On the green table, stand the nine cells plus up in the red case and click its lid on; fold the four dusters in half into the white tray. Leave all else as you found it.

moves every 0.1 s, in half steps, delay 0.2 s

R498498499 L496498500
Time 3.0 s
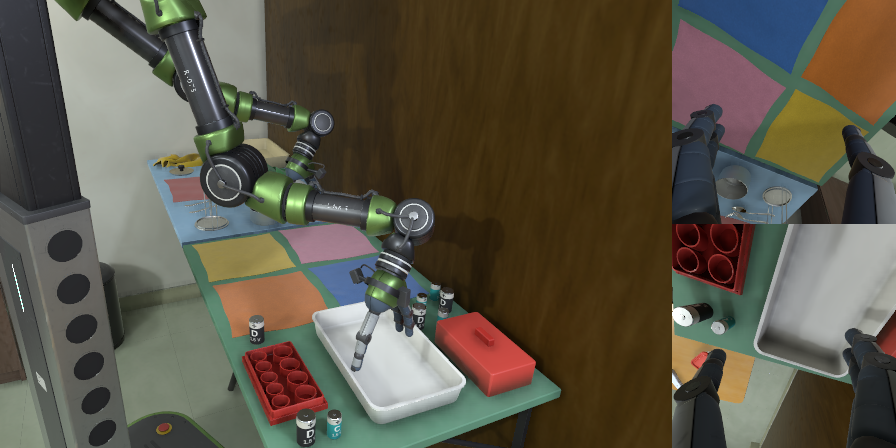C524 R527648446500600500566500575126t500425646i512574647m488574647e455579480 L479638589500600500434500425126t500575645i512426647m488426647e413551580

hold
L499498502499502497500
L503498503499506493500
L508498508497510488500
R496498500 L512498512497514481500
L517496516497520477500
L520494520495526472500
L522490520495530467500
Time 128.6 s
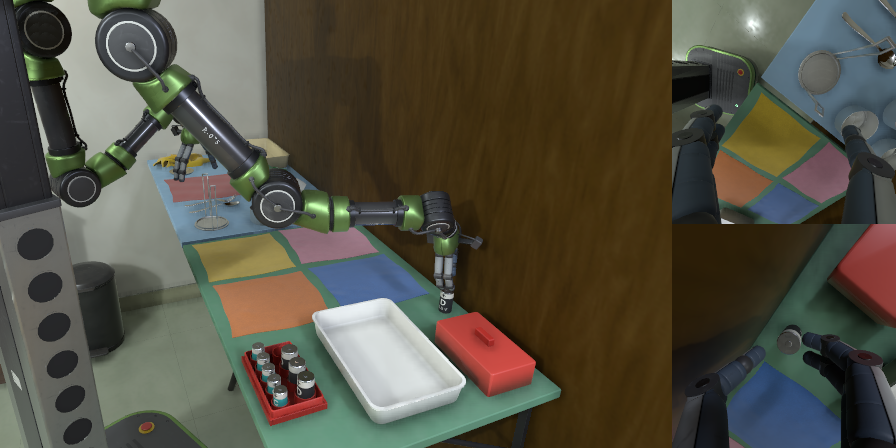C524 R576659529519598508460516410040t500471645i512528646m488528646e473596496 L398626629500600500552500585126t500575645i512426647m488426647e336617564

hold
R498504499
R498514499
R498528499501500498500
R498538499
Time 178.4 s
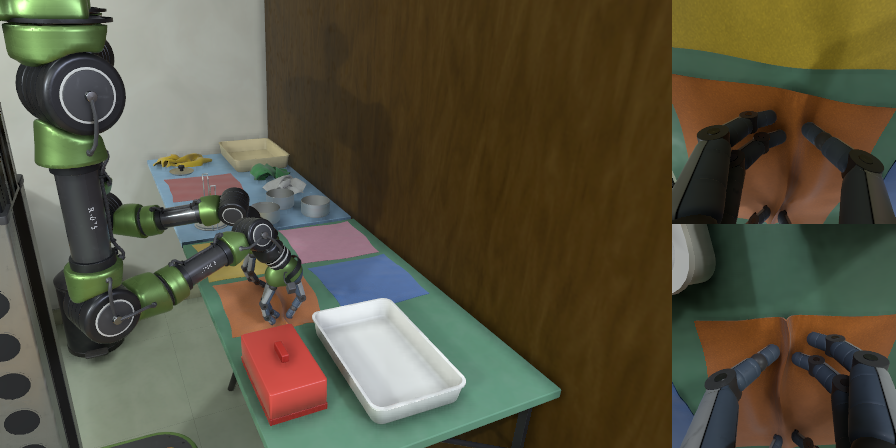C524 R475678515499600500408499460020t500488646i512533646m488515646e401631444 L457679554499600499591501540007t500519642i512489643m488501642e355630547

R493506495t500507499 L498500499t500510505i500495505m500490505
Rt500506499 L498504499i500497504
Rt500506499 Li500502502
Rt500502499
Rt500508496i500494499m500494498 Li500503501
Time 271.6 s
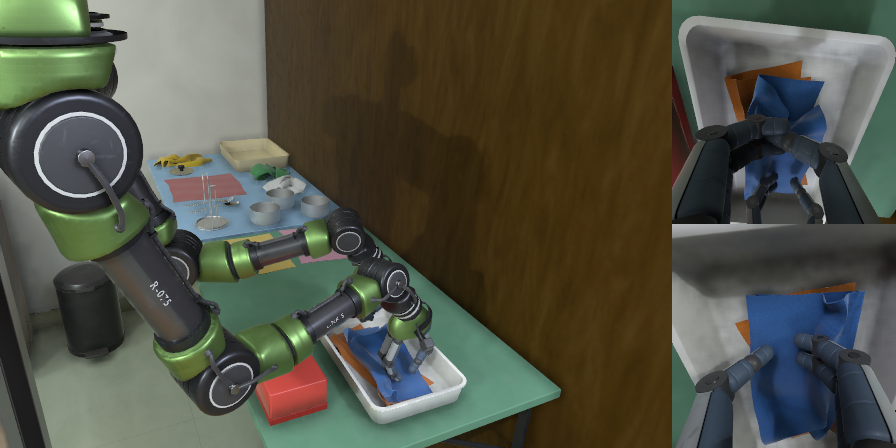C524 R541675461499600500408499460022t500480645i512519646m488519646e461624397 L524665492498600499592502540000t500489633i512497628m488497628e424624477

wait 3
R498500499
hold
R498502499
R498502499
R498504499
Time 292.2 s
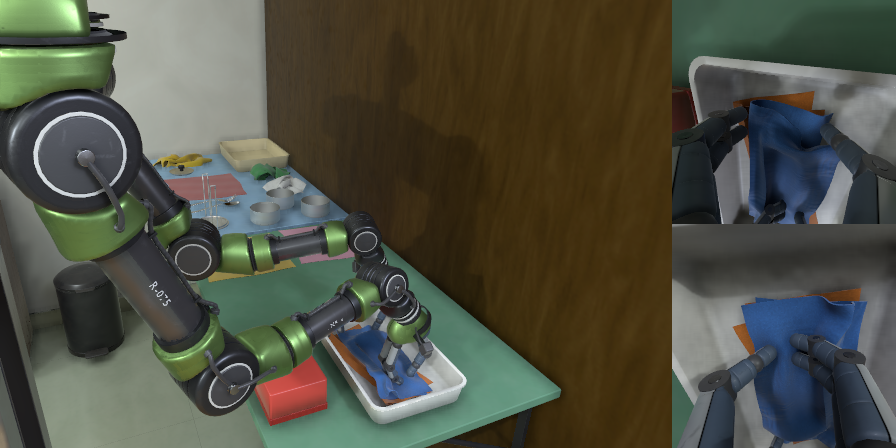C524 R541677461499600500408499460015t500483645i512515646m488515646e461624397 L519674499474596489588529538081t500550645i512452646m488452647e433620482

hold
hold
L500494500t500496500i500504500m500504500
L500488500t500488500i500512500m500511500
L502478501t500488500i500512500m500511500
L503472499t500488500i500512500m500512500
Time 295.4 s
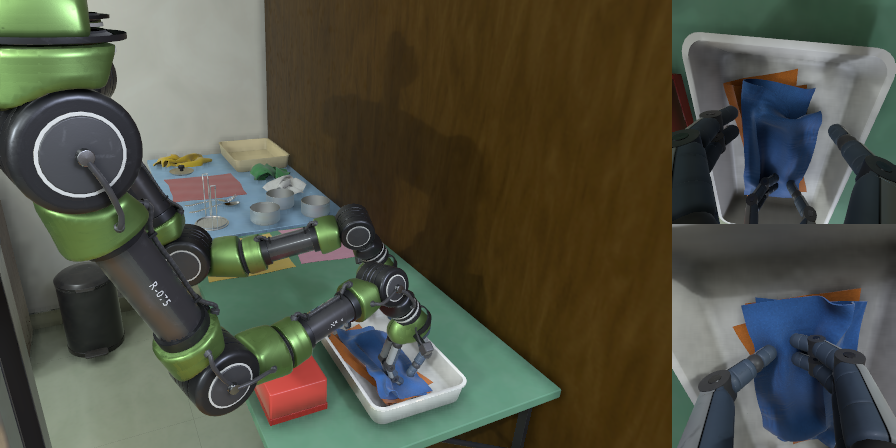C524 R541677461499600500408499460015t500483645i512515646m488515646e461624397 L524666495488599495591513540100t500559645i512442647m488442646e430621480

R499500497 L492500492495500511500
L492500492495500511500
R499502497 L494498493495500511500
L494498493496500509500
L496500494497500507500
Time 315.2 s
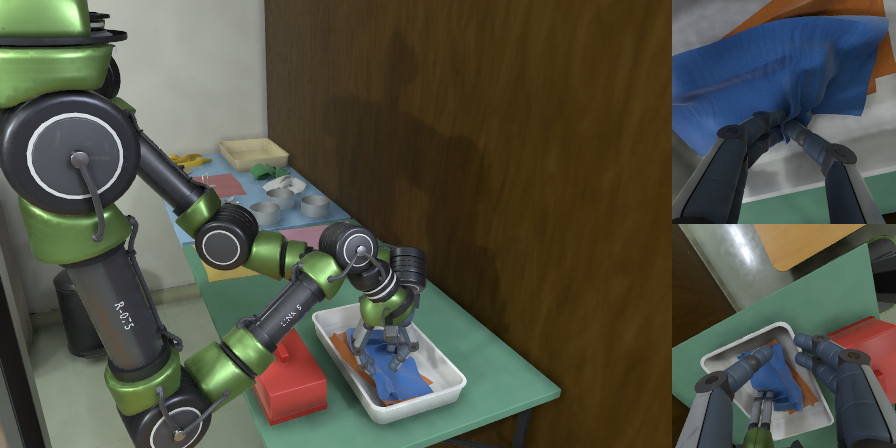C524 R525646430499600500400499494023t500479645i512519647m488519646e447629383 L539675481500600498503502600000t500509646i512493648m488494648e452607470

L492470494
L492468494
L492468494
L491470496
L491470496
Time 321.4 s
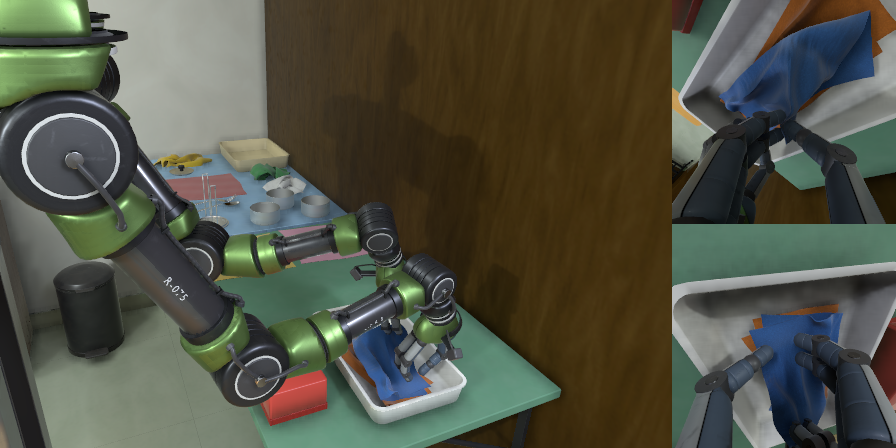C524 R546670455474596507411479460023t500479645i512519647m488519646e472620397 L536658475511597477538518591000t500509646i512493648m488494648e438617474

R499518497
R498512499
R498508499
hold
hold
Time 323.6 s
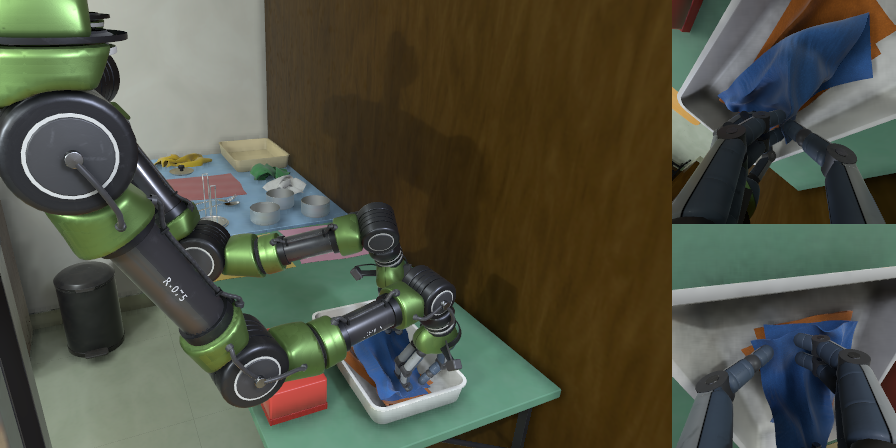C524 R546676455474596508411479460022t500480645i512519647m488519646e471620397 L536658476510597478535517592000t500509646i512493648m488494648e439616473

L500498511506484507500
L501498512506484507500
Rt500498500 L500500511506484507500
L501500512506484507500
L500500511506484507500
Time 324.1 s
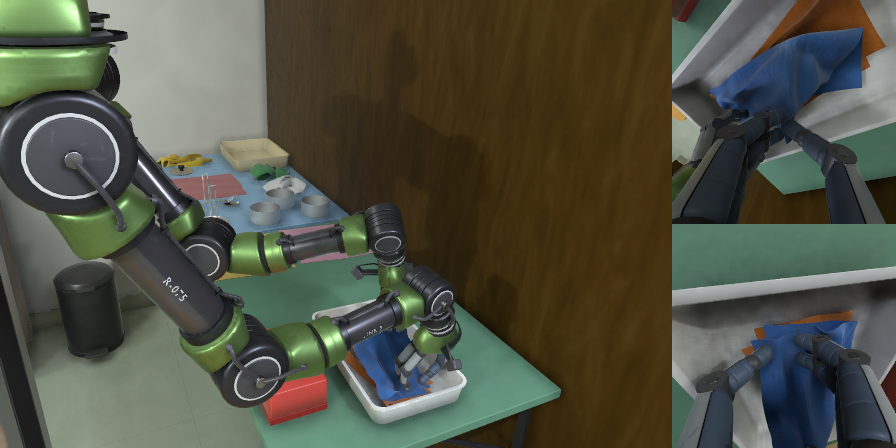C524 R546676455474596508411479459022t500480645i512519647m488519646e471620397 L537658478508598482524515596000t500509646i512493648m488494648e443614473

L500500509505486504500
R497500501 L499498506505488504500
L499498506
hold
hold
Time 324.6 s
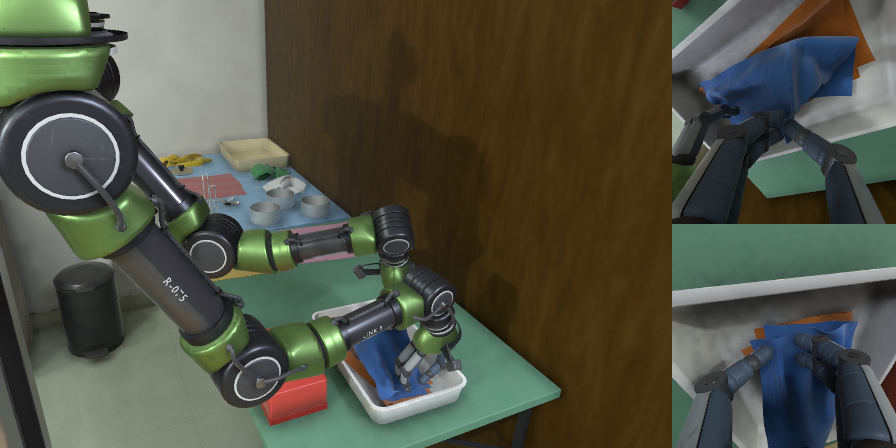C524 R546676455474596508411479460023t500479645i512519647m488519646e471620397 L537659480506599487513512598000t500509646i512493648m488494648e446612473

Rt500499501 L497498501500498500500
hold
hold
hold
L502500501500502500500
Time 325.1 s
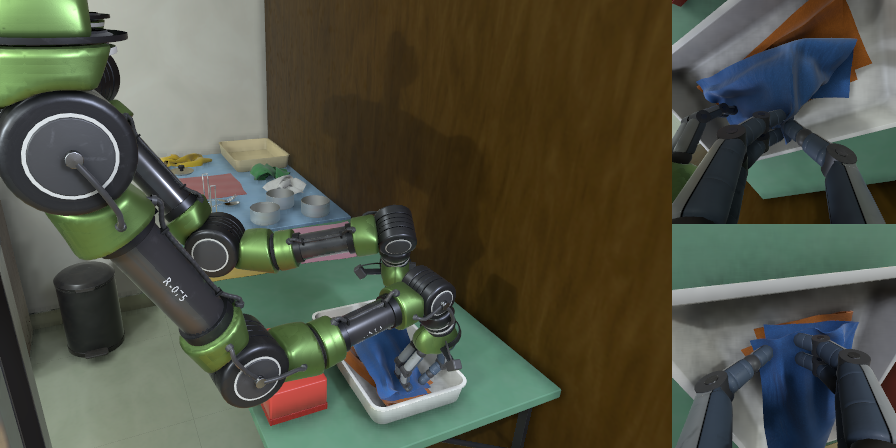C524 R546676455474596508411479460023t500479645i512519647m488519646e471620397 L537659481505599487512512599000t500509646i512493648m488494648e446612473

L505500502500504500500
L512500507501506498500
L516500509501508498500
L516500509501510498500
L515502506501510498500
L507506503499512497500
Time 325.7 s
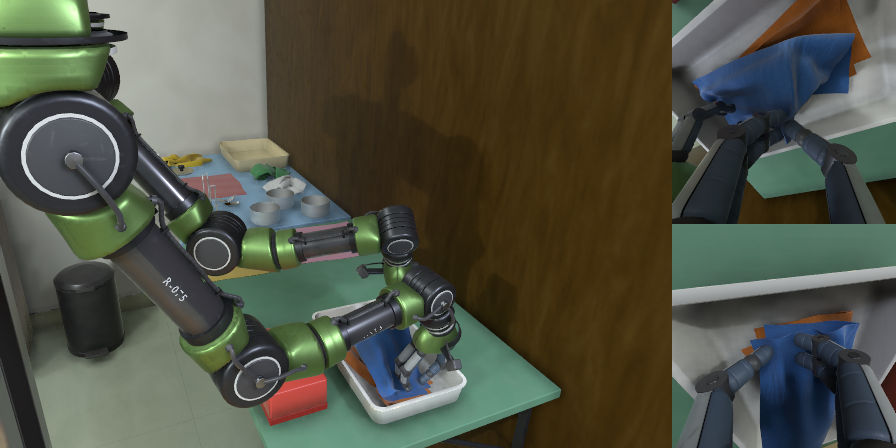C524 R546676455474596508411479460023t500480646i512519647m488519646e471620397 L539659482505599487515512598000t500509646i512493648m488494648e448611473

L500512500498516495500
L491516496496518494500
L487516494496518494500
L484512493496516494500
L482512492495514496500
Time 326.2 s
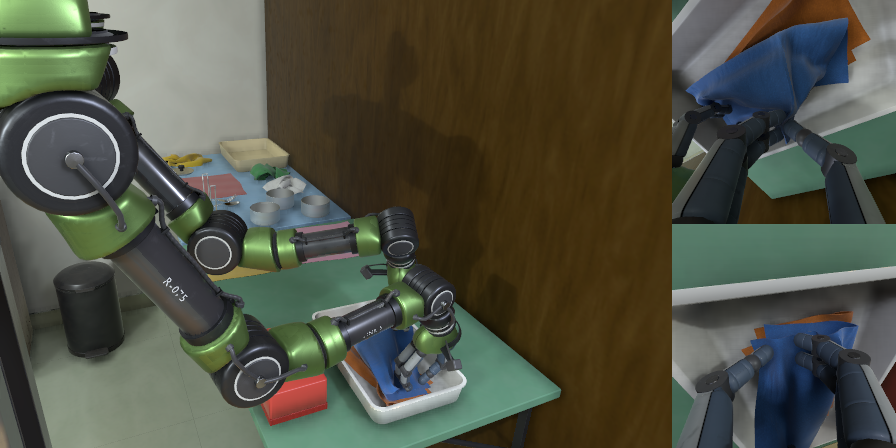C524 R546676455474596508411479460023t500480646i512519647m488519646e471620397 L540661482506599486525512596000t500509646i512493648m488494648e445612474

L481510489497514497500
L479510489497514497500
L479510489498514495500
L476510490498514495500
L478510490498514495500
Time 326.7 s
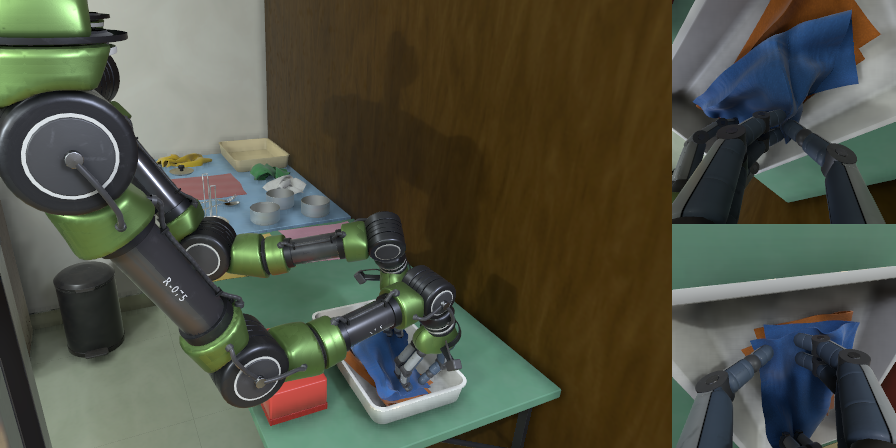C524 R546676455474596508411479460023t500480646i512519647m488519646e471620397 L537663480507598483535514593000t500509646i512493648m488494648e441615474

L479510489497514497500
L479510489499514497500
R498500499 L479510489499514497500
L481510489499512497500
Rt500498500 L484508491499510497500
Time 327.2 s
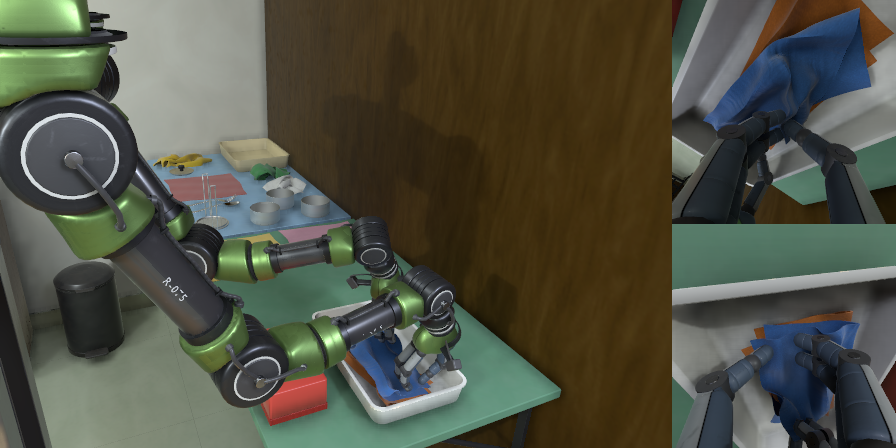C524 R546676455474596508411479460023t500480646i512519647m488519646e471620397 L533666478508598481545514588000t500508646i512493648m488494648e434620474

L487506494499508497500
hold
L495502498
hold
L498500499500502500500
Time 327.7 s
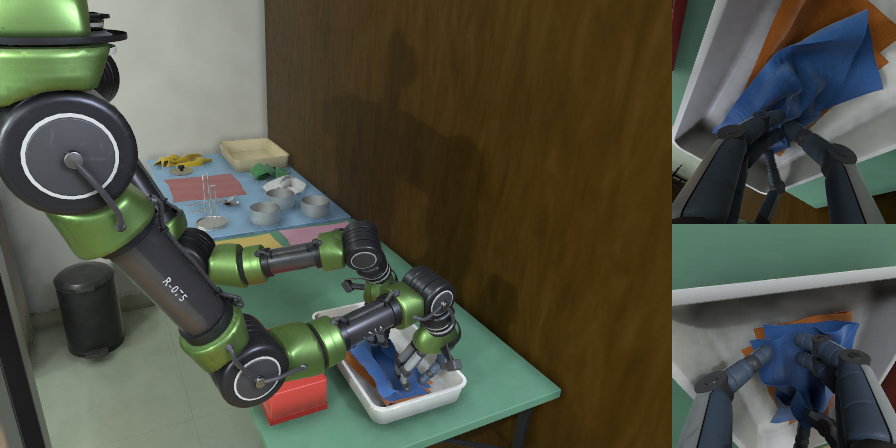C524 R546676455474596508411479460023t500479645i512519647m488519646e471620397 L530667476509597479551513585000t500508646i512493648m488494648e431621474

Rt500499501
hold
hold
L496502500
L495504498501504498500
L491510496503506499500
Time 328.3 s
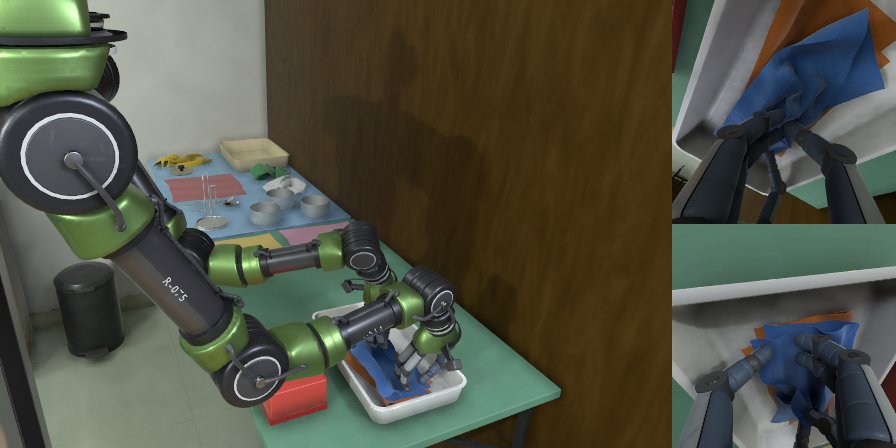C524 R546676455474596508411479460023t500479646i512519647m488519646e471620397 L530668476509597479552513585000t500508646i512493648m488494648e430621474

L489512495503508497500
L489516495503510499500
L489516495503510499500
L489514495501510498500
L490512498501508498500
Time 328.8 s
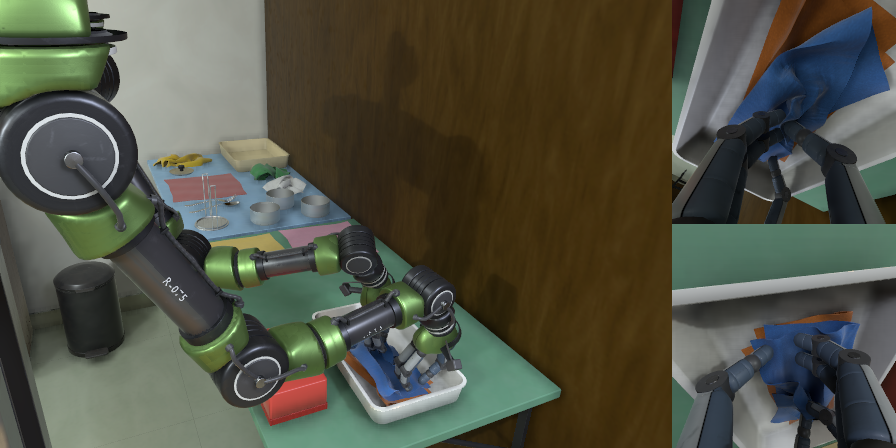C524 R546676455474596508411479460023t500479646i512519647m488519646e471620397 L529670475509598480556512582000t500508646i512493648m488494648e428622474

L492508499
hold
L496502498501502498500
hold
hold
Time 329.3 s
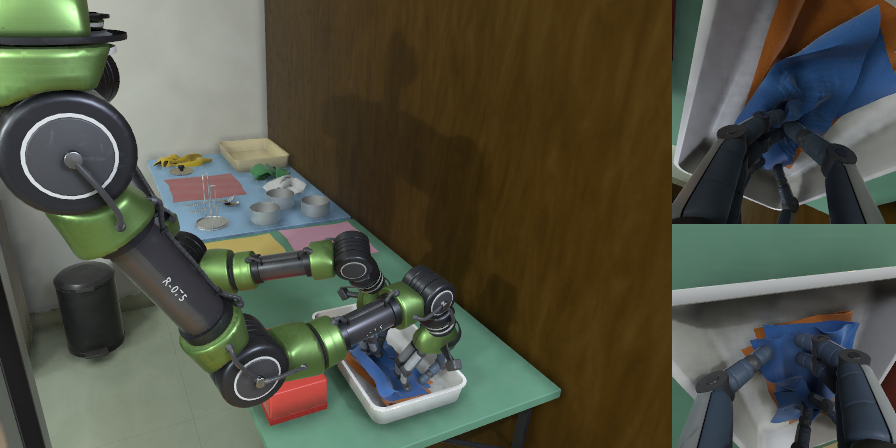C524 R546676455474596508411479460023t500479646i512519647m488519646e471620397 L528672475508598481559511580000t500508646i512493648m488494648e426623474

hold
Lt500481491
Lt500488494i500510495m500509495
Lt500500497i500498497m500498497
Lt500509499i500490498m500490498
Lt500511500i500489499m500489499
Lt500510501m500490500
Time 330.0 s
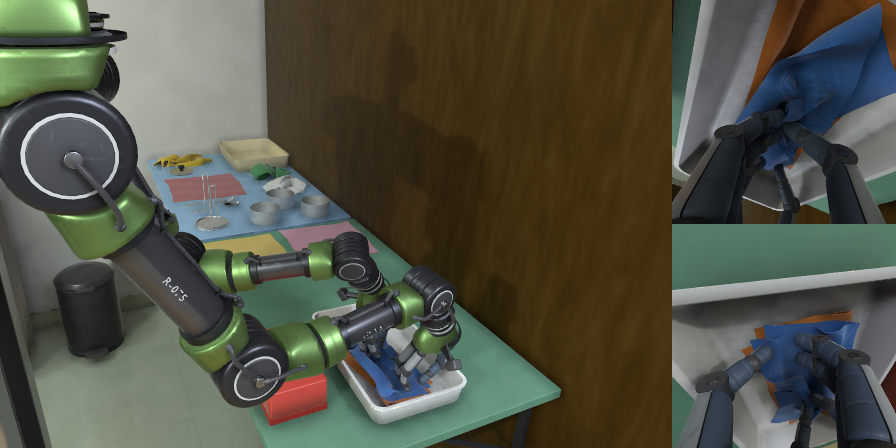C524 R546676455474596508411479460023t500479646i512519647m488519646e471620397 L527673475509598481560510579002t500510644i512491646m488492646e426623473

Lt500504501i500496501m500495501
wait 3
Rt500498500
hold
hold
Rt500499500
hold
hold
L498494499
L496486498
L495478498501500503500
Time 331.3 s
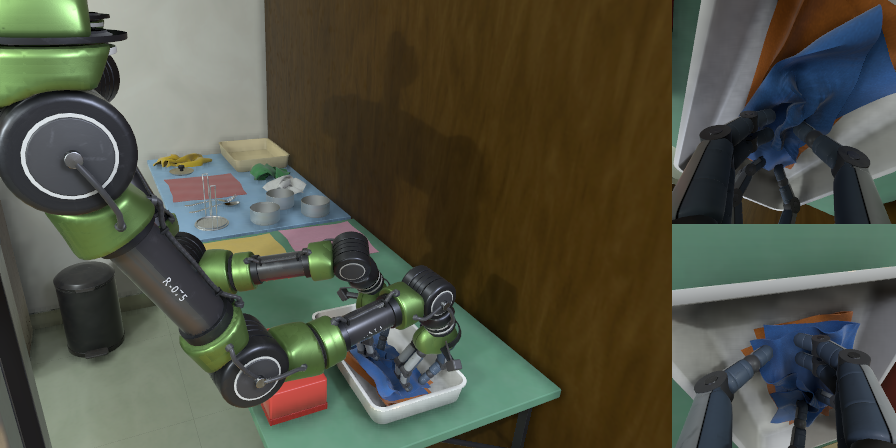C524 R546676455474596508411479460023t500479645i512519647m488519646e471620397 L527672475509598481560510579019t500519646i512482647m488482647e426623473

Rt500499501 L495470498501502503500
L497466501501508503500
L499466506501518503500
L501466513502526505500
L504468517502530505500
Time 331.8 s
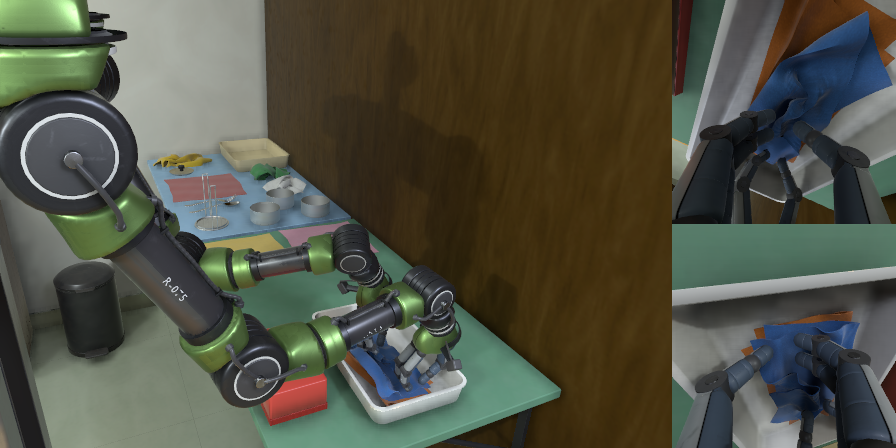C524 R546676455474596508411479460023t500479646i512519647m488519646e471620397 L527667475507598481563511577019t500519646i512482647m488482647e426623474

L505468518502532505500
L503468519502532505500
L504472517502530505500
L503476514503526503500
L502482510503518503500
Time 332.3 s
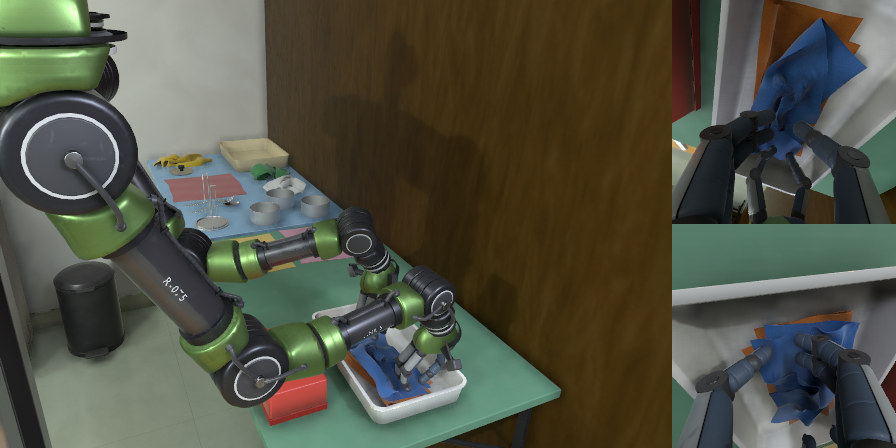C524 R546676455474596508411479460023t500480646i512519647m488519646e471620397 L528661478499598482576512563019t500519646i512482647m488482647e429622475

L499488506501512503500
L498492504
L497496501500504500500
hold
hold
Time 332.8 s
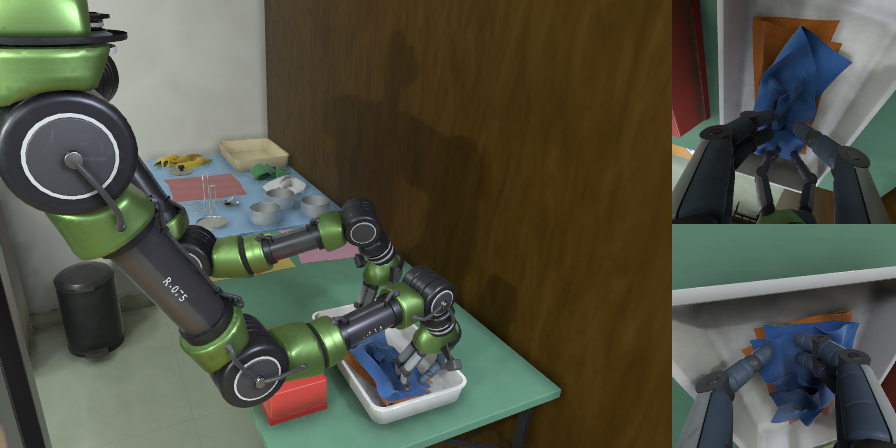C524 R546676455474596508411479460023t500480646i512519647m488519646e471620397 L528659480495598483583513555019t500519646i512482647m488482647e432621476

hold
L502502501501502498500t500505500i500495500m500496500
L506508501502504496500
L512514499502506495500m500496500
L516518498503508493500
L519522497504510491500
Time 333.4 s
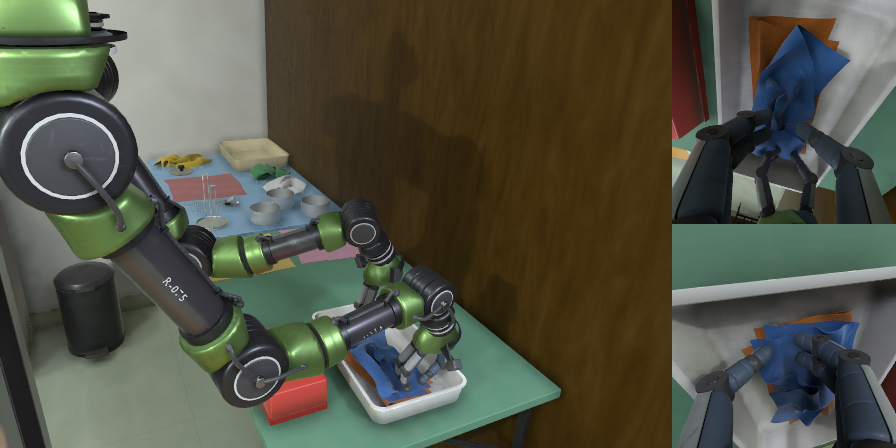C524 R546676455474596508411479460023t500479646i512519647m488519646e471620397 L529660480497599484584511553028t500523646i512478647m488479647e432621476

Rt500498500 L519522497505510489500
L519524497505510489500
L519524497504510491500
L516526498504510491500
L514524497503508493500
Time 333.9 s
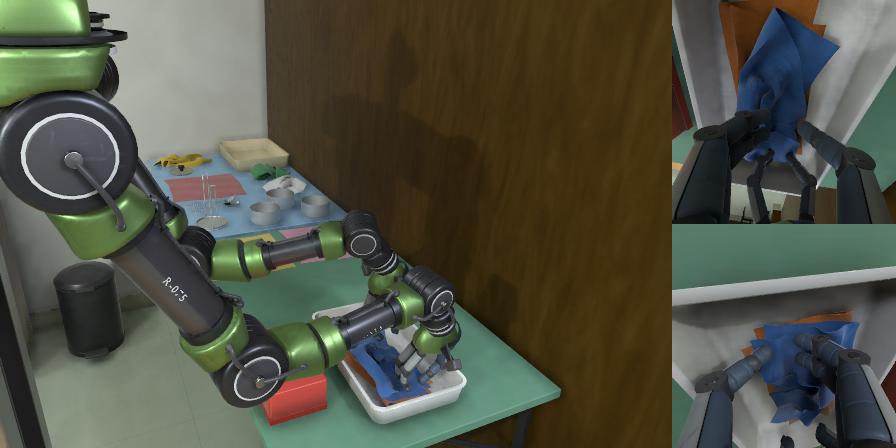C524 R546676455474596508411479460023t500479645i512519647m488519646e471620397 L533665479502599487588504547029t500524646i512478647m488478647e431621476

L509528500502506495500
Rt500499501 L504528500
L502532501
L500530500
L498528499
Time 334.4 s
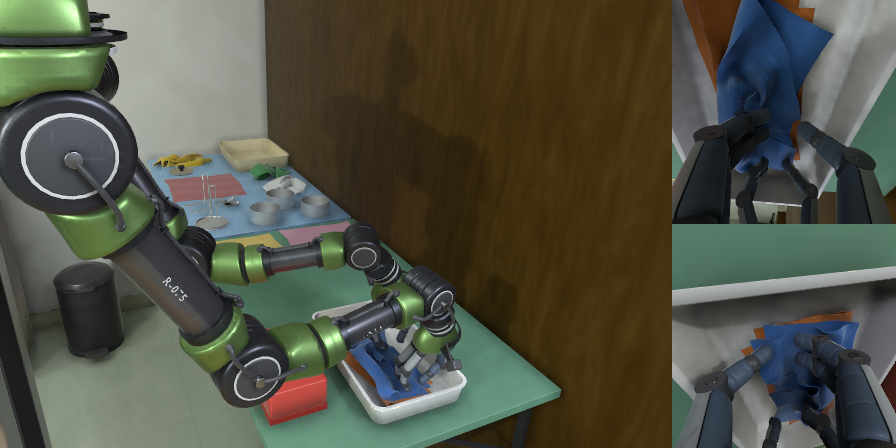C524 R546676455474596508411479460023t500479645i512519647m488519646e471620397 L536670479505599489590501543029t500524646i512478647m488478647e431621476

L498522499
L498518499
L498512499
hold
hold
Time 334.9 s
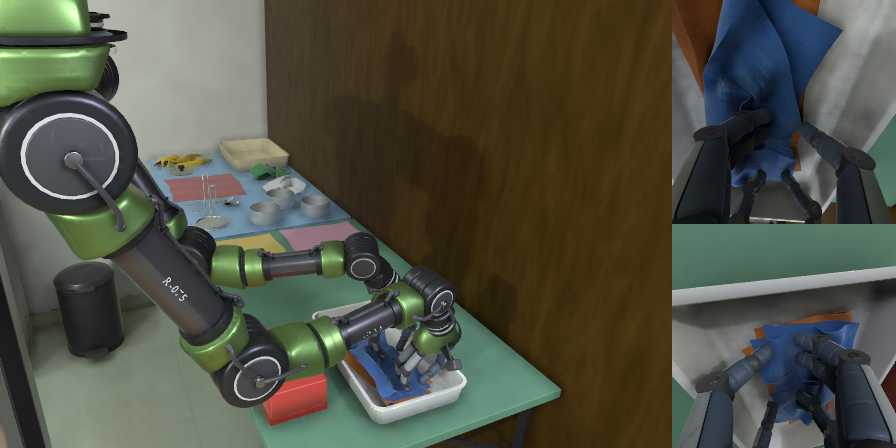C524 R546676455474596508411479460023t500479646i512519647m488519646e471620397 L536675479505599489590501543029t500524646i512478647m488478647e431621476

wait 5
L498500499500500504500
L500500500502500510500
L500500500503500514500
L501500498502502516500
L501500498502502516500
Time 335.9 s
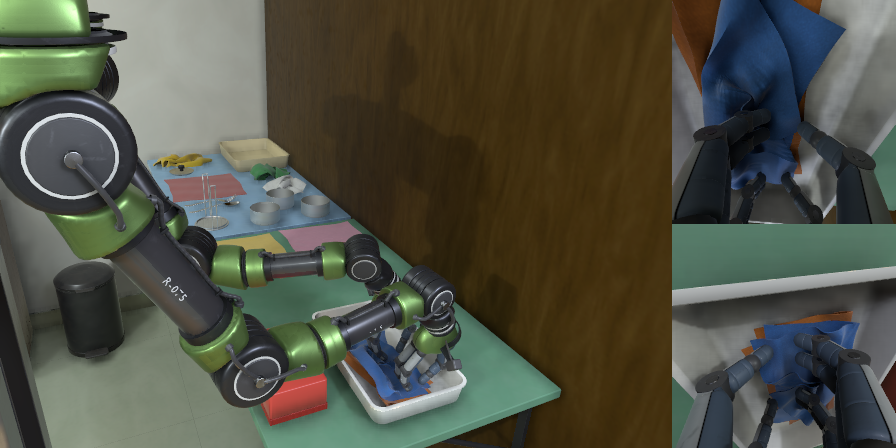C524 R546676455474596508411479460023t500479646i512519647m488519646e471620397 L536676479502599489590503543029t500524646i512478647m488478647e433620475

L501500498503502514500
L501500498502500510500
hold
L498498499
hold
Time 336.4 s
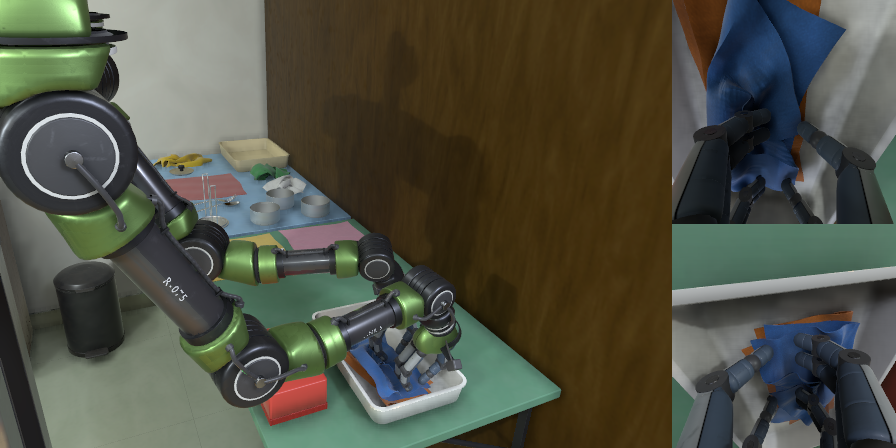C524 R546676455474596508411479460023t500480646i512519647m488519646e471620397 L536676479492599491590511543029t500524646i512478647m488478647e438617475

Rt500498500
hold
Lt500494500i500506500m500505500
hold
Lt500494500m500505500
Lt500494500i500506500m500506500
Lt500494500i500506500m500506500
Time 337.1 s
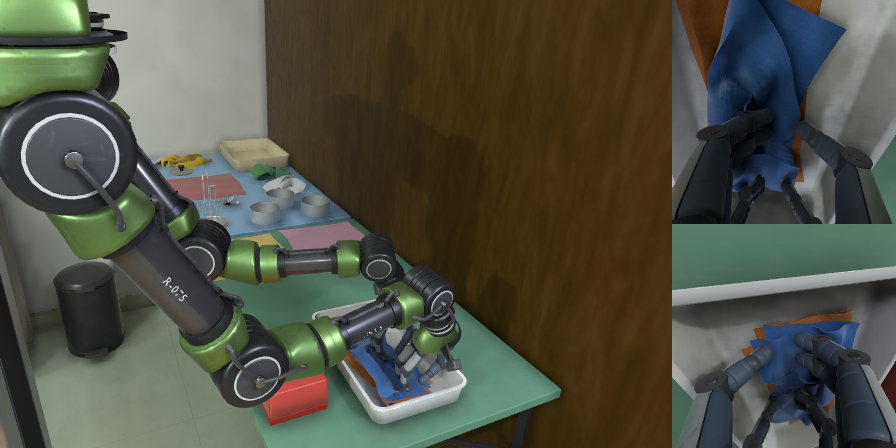C524 R546676455474596508411479460023t500479645i512519647m488519646e471620397 L536676479492599491590512543020t500519646i512482647m488481647e438617475

Lt500494500i500506500m500506500
Rt500499501 Lt500494500i500506500m500506500
Lt500494499i500506499m500506499
Lt500493499i500506499m500506499
Lt500494499i500506499m500506499
